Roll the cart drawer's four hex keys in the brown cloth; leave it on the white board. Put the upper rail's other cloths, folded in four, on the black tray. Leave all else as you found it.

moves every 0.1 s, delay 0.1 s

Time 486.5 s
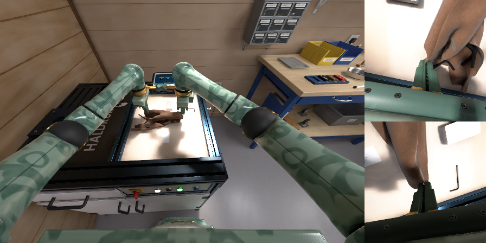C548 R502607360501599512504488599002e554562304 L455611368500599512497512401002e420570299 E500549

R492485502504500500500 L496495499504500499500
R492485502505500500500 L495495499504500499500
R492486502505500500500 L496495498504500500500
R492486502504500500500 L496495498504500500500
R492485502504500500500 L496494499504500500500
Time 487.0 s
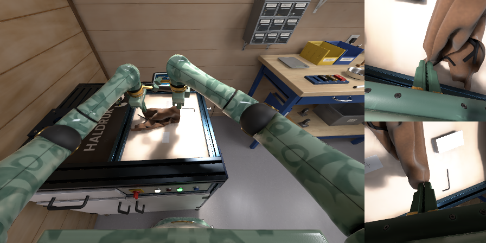C548 R498598361501598521503479598002e552559305 L452609368501598521497521402002e415572296 E500549

R492485501504500499500 L496494499504500500500
R492485501505500499500 L495493498505500500500
R491485501506500500500 L494492498506500500500
R491485500506500500500 L494491497506500500500
R491485500506500500500 L494490497506500500500
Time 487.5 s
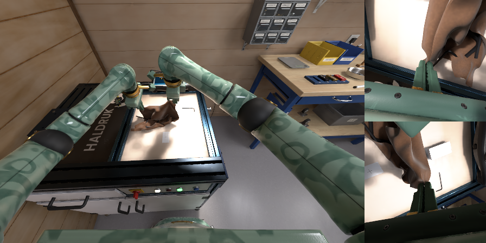C548 R493590363502595530503470595002e550555306 L449605367501595530497530405002e410573293 E500549

R491485500506500500500 L493490498506500500500
R492485500506500500500 L494491497505500500500
R492485500506500500500 L494491497505500500500
R491485501506500500500 L494490498506500500500
R491485501506500500500 L494490498506500500500
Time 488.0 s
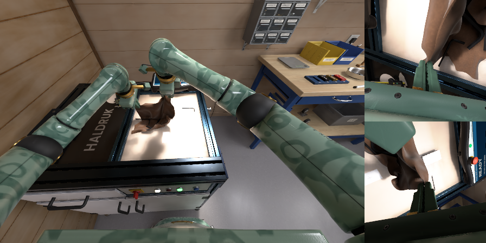C548 R489583363502592539503461592002e548552306 L446601366501592539497539408002e404574290 E500549

R492486500506500500500 L495491497505500499500
R495491500 L496494498503500500500
hold
hold
hold
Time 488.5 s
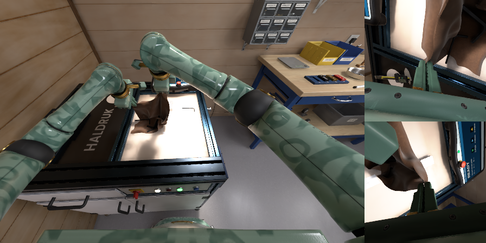C548 R485577364502588547503453588002e545550306 L444597365501588547497547412002e400574287 E500549

R500499499
hold
hold
hold
hold
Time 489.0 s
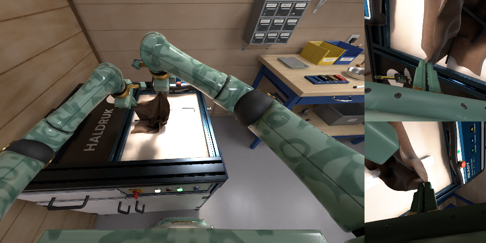C548 R485577363502588547503453588002e545550306 L443597365501589546497546411002e400574287 E500549

hold
R499495499502500500500 L499495499502500500500
R498490499503500500500 L498490499503500500500
R498488498503500500500 L497488498504500500500
R497489498503500500500 L498488498504500499500
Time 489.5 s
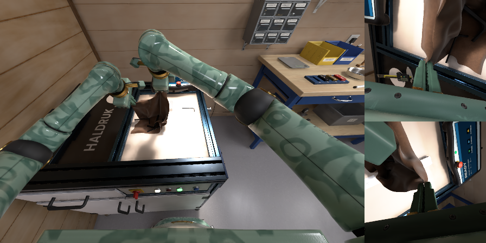C548 R484574363502587549503451587002e545549306 L443594365501587549497549413002e399573287 E500549

R497489499503500500500 L498488499503500499500
R497489499504500500500 L498488499503500500500
R498489499504500500500 L498488499503500500500
R498489499503500499500 L498488498503500500500
R497488499503500500500 L498488498503500500500
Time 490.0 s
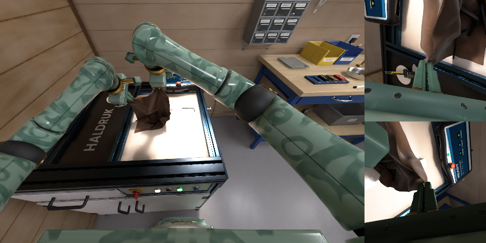C548 R483569363502584555503445584002e545547306 L442588365502584554498554416002e397572286 E500549

R497489499504500500500 L498488499503500500500
R498489499504500500500 L498488499504500500500
R498489499503500500500 L497488499504500500500
R497488499503500500500 L497488498503500500500
R497489499503500500500 L498489498503500500500
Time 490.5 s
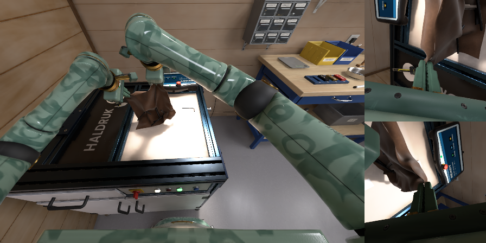C548 R481563363502580560503440580002e544544306 L440581364502580560498560420002e394570285 E500549

L499493499
R500497499
hold
hold
hold
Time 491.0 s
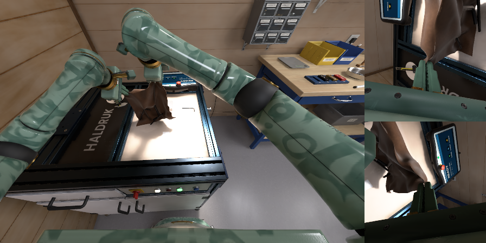C548 R480561363502579561503439579002e543543306 L440579364502579561498561421002e393569284 E500549

hold
hold
hold
hold
hold
